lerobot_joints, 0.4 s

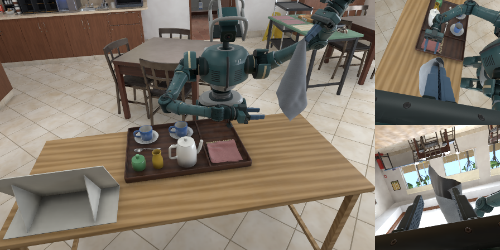R joints 70 25 -74 88 -37 39 -71, 463 114 216, -13 98 -12, -99 -13 1, 52. L joints 141 49 -92 57 -38 115 -41, 403 294 550, 11 -63 -77, -98 -18 0, 2. Torso joints 352. Base. Camera 1503 -220 863, -83 -1 -56, 1 100 -4
{"right_j1.pos": 70.0, "right_j2.pos": 24.5, "right_j3.pos": -74.1, "right_j4.pos": 88.2, "right_j5.pos": -37.2, "right_j6.pos": 39.5, "right_j7.pos": -70.7, "right_grip.pos": 47, "left_j1.pos": 141.5, "left_j2.pos": 48.6, "left_j3.pos": -91.7, "left_j4.pos": 56.7, "left_j5.pos": -38.4, "left_j6.pos": 114.9, "left_j7.pos": -41.3, "left_grip.pos": 2, "t1.pos": 352.5, "forward.pos": 0.0, "left.pos": 0.0, "turn_left.pos": 0.0}

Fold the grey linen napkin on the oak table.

{"right_j1.pos": 68.2, "right_j2.pos": 18.5, "right_j3.pos": -71.6, "right_j4.pos": 81.1, "right_j5.pos": -35.0, "right_j6.pos": 44.2, "right_j7.pos": -75.4, "right_grip.pos": 45, "left_j1.pos": 152.9, "left_j2.pos": 43.8, "left_j3.pos": -112.0, "left_j4.pos": 50.7, "left_j5.pos": -26.7, "left_j6.pos": 114.9, "left_j7.pos": -47.3, "left_grip.pos": 4, "t1.pos": 352.0, "forward.pos": -0.1, "left.pos": 0.2, "turn_left.pos": 0.0}
